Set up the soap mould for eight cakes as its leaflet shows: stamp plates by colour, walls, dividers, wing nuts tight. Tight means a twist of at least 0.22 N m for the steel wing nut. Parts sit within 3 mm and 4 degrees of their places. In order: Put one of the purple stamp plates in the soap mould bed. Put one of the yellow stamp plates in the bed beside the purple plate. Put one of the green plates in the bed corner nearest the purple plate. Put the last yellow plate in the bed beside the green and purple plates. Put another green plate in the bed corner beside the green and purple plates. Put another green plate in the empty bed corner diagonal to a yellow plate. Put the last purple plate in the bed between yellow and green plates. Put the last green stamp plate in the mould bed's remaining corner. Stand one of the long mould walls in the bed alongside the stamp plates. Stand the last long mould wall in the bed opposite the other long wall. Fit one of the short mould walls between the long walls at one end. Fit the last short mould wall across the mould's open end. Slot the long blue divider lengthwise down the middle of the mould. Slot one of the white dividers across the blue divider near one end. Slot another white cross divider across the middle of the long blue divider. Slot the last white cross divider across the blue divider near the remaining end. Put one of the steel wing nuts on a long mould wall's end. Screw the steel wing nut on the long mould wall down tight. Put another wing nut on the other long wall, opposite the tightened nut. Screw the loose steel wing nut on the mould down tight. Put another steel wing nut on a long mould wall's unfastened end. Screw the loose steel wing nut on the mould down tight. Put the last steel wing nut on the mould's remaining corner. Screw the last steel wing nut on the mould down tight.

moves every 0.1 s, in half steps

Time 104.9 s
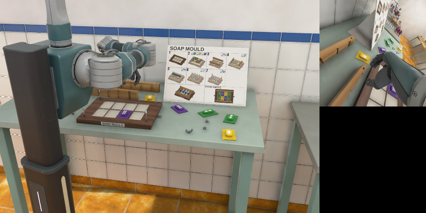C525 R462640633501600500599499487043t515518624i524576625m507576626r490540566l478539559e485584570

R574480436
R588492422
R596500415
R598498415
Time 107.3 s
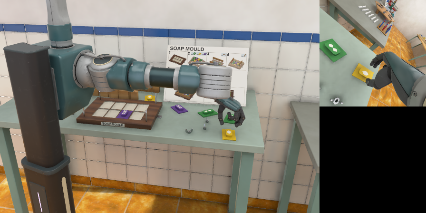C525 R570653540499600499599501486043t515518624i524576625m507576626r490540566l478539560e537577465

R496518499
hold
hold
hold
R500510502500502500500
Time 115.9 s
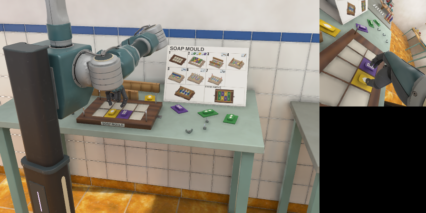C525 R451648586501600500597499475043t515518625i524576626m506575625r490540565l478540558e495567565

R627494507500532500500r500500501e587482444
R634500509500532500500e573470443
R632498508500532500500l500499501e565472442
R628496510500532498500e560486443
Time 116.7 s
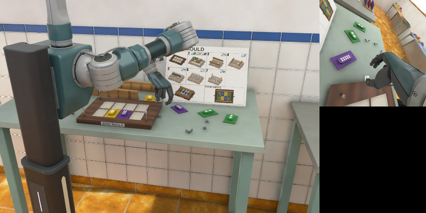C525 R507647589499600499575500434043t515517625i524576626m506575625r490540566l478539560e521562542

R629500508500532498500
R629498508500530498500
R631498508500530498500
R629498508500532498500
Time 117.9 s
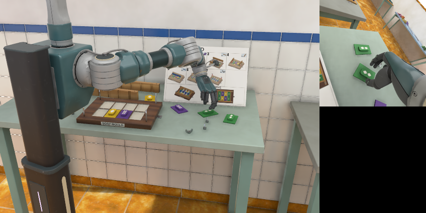C525 R557655593500600499541500409043t515517625i524576626m506575625r490540566l478539560e523576542

hold
R496512499
R494526499500500498500
R496532499
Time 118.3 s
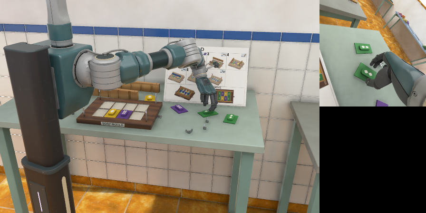C525 R557658593500600500541500409043t515517625i524576626m506575625r490540566l478539560e523578543

R498528500t500504500i500496500m500497500
R496518499t500506500i500494500m500495500
Ri500494500m500495500
Rt500505500i500494500m500495500
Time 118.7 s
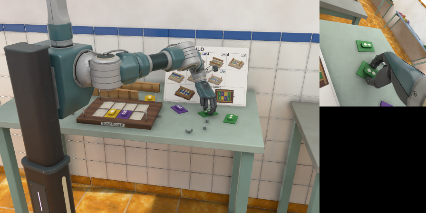C525 R557662593500600500541500409033t515522625i524570626m506571625r490540566l478539560e522581544

R496498497t500505500i500494500m500495500
Rt500505500i500494500m500495500
Rt500505500i500494500m500495500
Rt500501500i500498500m500495500
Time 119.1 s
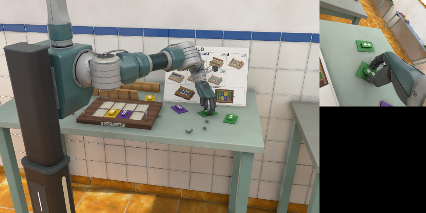C525 R557662593500600500541500409024t515526625i524565626m506566625r490540566l478539560e522581543

Rt500502499i500497499m500499500
Rt500509498i499495499m500498499r500500499l501500499
Rt501515496i499493498m500496498r500500497l501500497
Rt502519495i499491497m500493497
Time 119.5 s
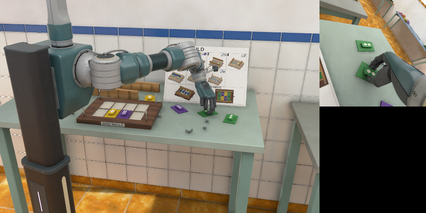C525 R557662593500600500541500409022t515527625i524564626m506565625r490540565l479539559e522581543

R496496497r500500497l501500497
R496482497i498490497m499492497r500500497l501501497
R496464499
R490436500500498500500r500500497l500500498
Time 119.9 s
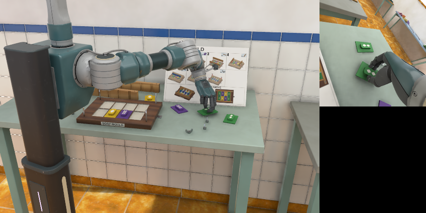C525 R557659593500600500541500409021t515528625i524563626m506564625r490540561l479540555e523579543

R480414499498494500500m500493497r500501497l500500498
R457396503498486500500
R430398504498478500500
R401418507498468500500r500501498l500501498
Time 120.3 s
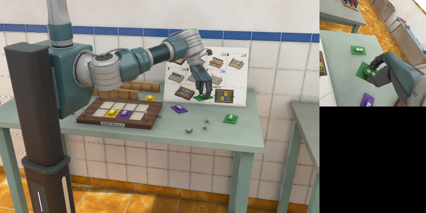C525 R549639594501600499550499413021t515528625i523563626m506564625r490541558l479540553e525566538

R381444510496462501500
R368470512494458501500
R364488513494456501500r499501499l500501499
R362498513496454499500e468480533
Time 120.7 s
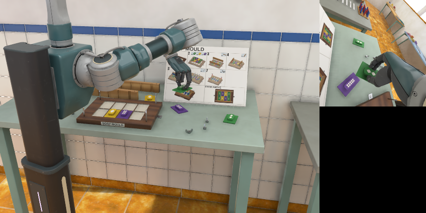C525 R523631596501600496573496432021t515527625i523563626m506564625r490542557l478541551e522558540

R364500513496454499500e460484542
R362502511496454499500e451486548
R364510511496456499500e436476554
R374534511496460499500e431488559
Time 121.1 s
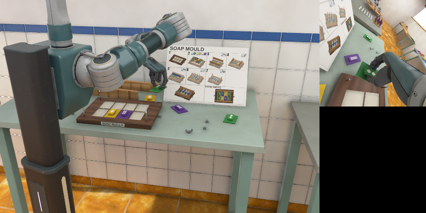C525 R495632599504600495592494460021t515527625i523563626m506564625r490542556l478541551e512553550

R391560510496464499500e444526557
R424582505498474500500e464556547
R457586503500486500500
R482568501
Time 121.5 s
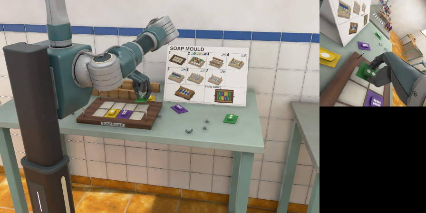C525 R478648601506600494597493479021t515527625i523563626m506564625r490542556l478541551e502561560

R492544499
R498520500
R498506500
hold
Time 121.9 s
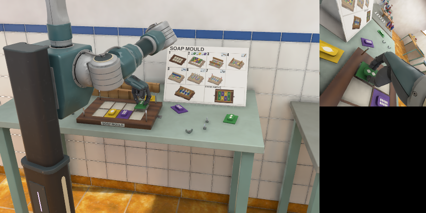C525 R477654601506600494598493479021t515527625i523563626m506564625r490542556l478541551e501565561

hold
R498504500500502500500
R500508500498506500500
R500508500
R500506500
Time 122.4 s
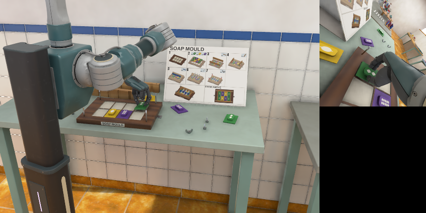C525 R478655601506600493597493476021t515527625i523563626m506564625r490542556l478541551e501567562

R498504500
R496502501
hold
R496500501
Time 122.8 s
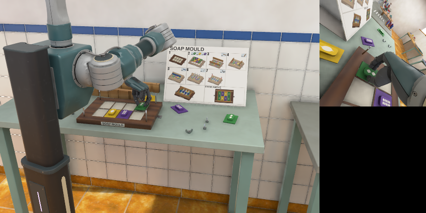C525 R478656601506600493597493477021t515527625i523563626m506564625r490542556l478541551e500567562

R496502499502502500500
R498506500504502503500
R500508498507500505500
R501508496511500508500
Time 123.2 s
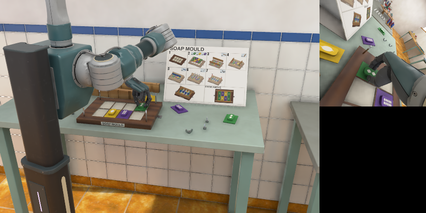C525 R478657601504600495597495476021t514528624i523563626m506564625r490542556l478541551e502568561

R501504496
R498500498504500503500
hold
hold
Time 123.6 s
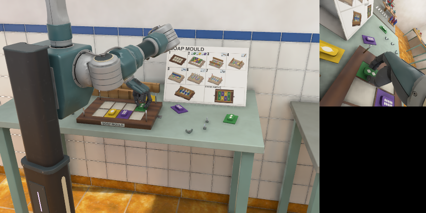C525 R478658601501600499597499476022t515527625i524564626m507565625r490542556l478541551e504568560

Rt503513497i499493498m500494498
Rt501504499i500498499m500498499
Rt500499500i500501500m500501500
R498500500t500499500i500501500m500501500
Rt500498500i500502500m500502500
Rt500498500i500502500m500502500
Rt500497500i500503500m500503500
Rt500498500i500504500r500499501l500499501
Rt500499500r500499502
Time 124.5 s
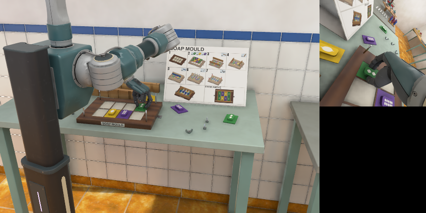C525 R478658601501600499597499476030t514523625i524568626m506569625r490542556l478541551e504568560

Rl500500501
R498496500t500499500i500502500m500502500r500500503l501500502
R498484500t500494500i500506500m500507500r500500504l501499505
R498468502r500499503l500499504
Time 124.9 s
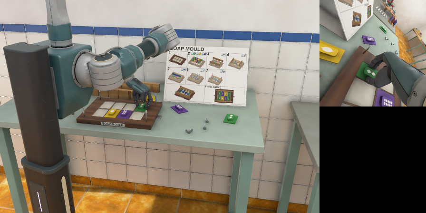C525 R478657601501600499597499476034t514522625i524572626m507571625r490541560l478540554e504567560

R500440512500496500500r500500502
R505422531500492500500t501499500r500500502l500500502
R512434571500486500500r500501503
R520460607500482500500r500500502l501500502
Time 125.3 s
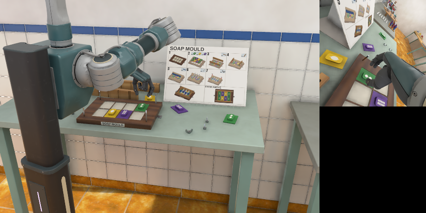C525 R480643609500600499598500481043t515518625i524576626m507576625r490541563l478540557e503560559

R523486628500478500500r500500502
R523508626502476500500l501500501
R520538599502480500500
R513562565502486498500r500499501l500500501
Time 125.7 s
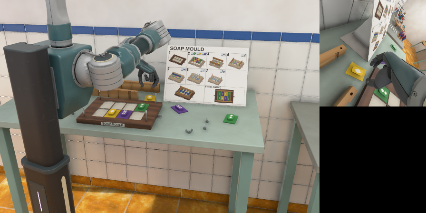C525 R485645634499600498600501496043t515518625i524576626m507576625r490541565l479540559e494566565

R504562533
R500546510
R498524500
R498508498
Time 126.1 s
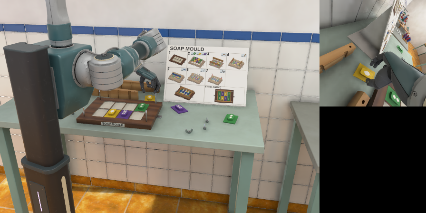C525 R486655638500600499600500499042t515518625i524576626m507576625r490540566l478540559e491574568

hold
hold
R498514498500498500500
R499528496
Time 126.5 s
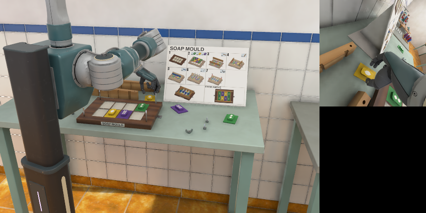C525 R486657638500600499600500500042t515518625i524576626m507576625r490540566l478540559e491574568

R499534496
R498530498t500503500i500496500m500497500
R496518499t500505500i500494500m500495500
Rt500505500i500494500m500495500
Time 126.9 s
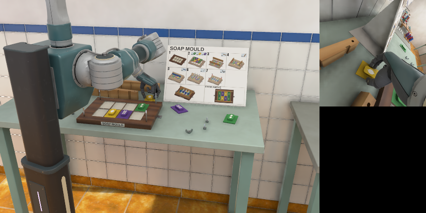C525 R486662638500600499600500500035t515521625i524571626m507572625r490540566l478540559e490578568

Rt500505500i500494500m500495500
R498500498t500505500i500494500m500495500
Rt500505500i500493500m500495500
Rt500505500i500493500m500495500
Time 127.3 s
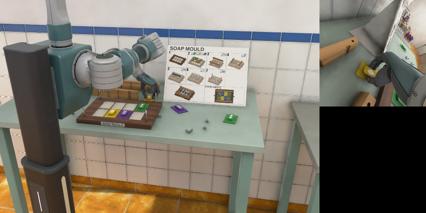C525 R486662638500600499600500500024t515526625i524565626m506566625r490540566l478540559e490578568

Rt499500500i500498500m500495500
Rm500495500
Rt500505499i499495499m500499500
Rt501513497i499492498m500498498r500500498l501500499
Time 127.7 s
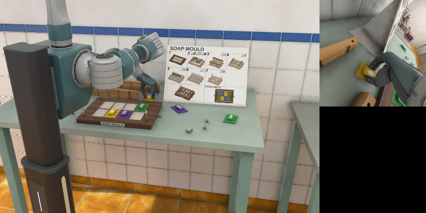C525 R486662638500600499600500500023t515525625i524563626m507564626r490540566l478540559e490578568

Rt502519495i499490497m499495497r500500497l501500497
R498496498t502519495i499490497m499493497
R498486498r500500497
R496474497i498490497r500500497l501500498
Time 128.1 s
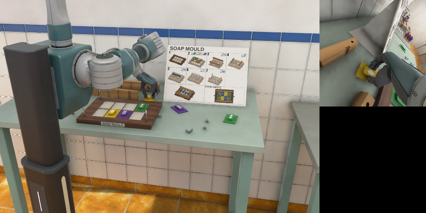C525 R486660638500600499600500500021t515527625i525562626m506564625r490540562l479540556e491577568

R491452492l501501498
R485434481500502500500r500500497l500500498
R471426458498508498500l500500498
R454434435497512495500r500501497l500500498
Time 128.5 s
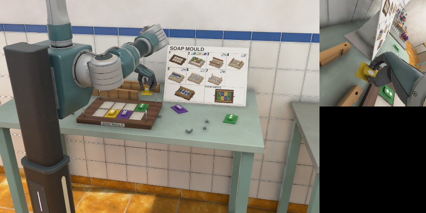C525 R482647632501600499600499496021t515527625i524562626m506564625r490540559l479540554e493569566

R439458417495514495500
R433484405495518495500t503518495r500501498l500501498
R432500401495518495500
R435510406493516495500
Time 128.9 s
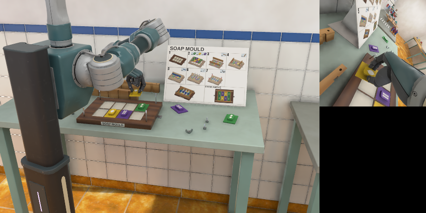C525 R469644612505600496599495485021t515527625i524562626m506564625r490541557l478541552e494563565

R449532428494514497500r500501499l500501499
R465550453496510499500
R482548477
R491534490r499501499
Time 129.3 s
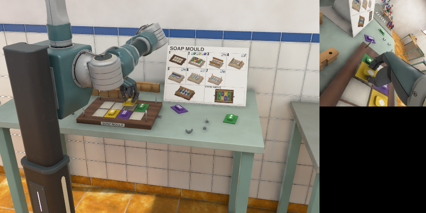C525 R463652604505600494598494480021t515527625i524562626m506564625r490542556l478542551e492568567

R497518495
hold
hold
hold
R500502500500504498500
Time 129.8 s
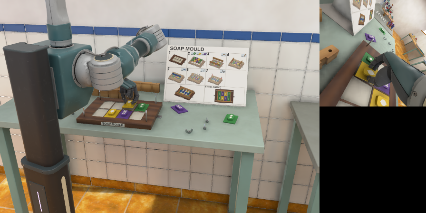C525 R463654604505600494598494479021t515527625i524562626m506564625r489543556l478542551e492569567

R502506500501508496500
R500510500501508496500
R498508500
R496504499
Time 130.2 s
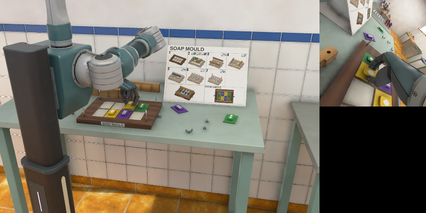C525 R463656604507600494596492475021t515527625i524562626m506564625r489543556l478542551e491571568

R496502499
R496500501
R496500501
R498502500500500502500
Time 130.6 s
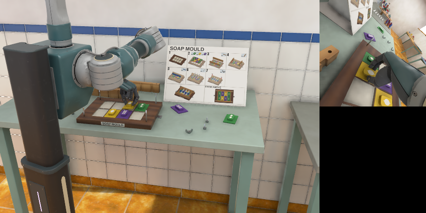C525 R463656604507600494597492475021t515527625i524563626m506564625r489543556l478542551e490571568

R498506498504500503500
R500508498507500507500
R501508496510500510500
R501504496
